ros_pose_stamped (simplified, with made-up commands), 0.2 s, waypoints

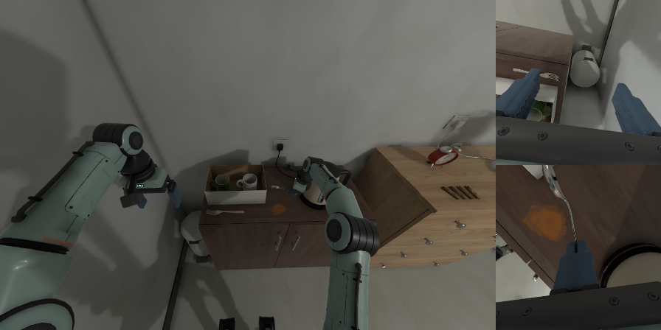R 538 -239 110, 17 16 -97, 89 -45 8, 2. L 328 251 358, 0 0 -100, 0 100 0, 94. Camera 39 -3 777, 73 -2 -69, -3 -100 0
right_pose: {position: {x: 0.5384, y: -0.2387, z: 0.1100}, orientation: {x: -0.843, y: -0.525, z: -0.116, w: 0.025}}
right_gripper: {position: 0.0016}
left_pose: {position: {x: 0.3276, y: 0.2506, z: 0.3578}, orientation: {x: 0.001, y: -1.000, z: 0.000, w: 0.000}}
left_gripper: {position: 0.0940}

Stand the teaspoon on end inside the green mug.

right_pose: {position: {x: 0.5356, y: -0.2107, z: 0.1586}, orientation: {x: -0.746, y: -0.640, z: -0.179, w: -0.036}}
right_gripper: {position: 0.0000}
left_pose: {position: {x: 0.3276, y: 0.2504, z: 0.3578}, orientation: {x: 0.001, y: -1.000, z: 0.000, w: 0.000}}
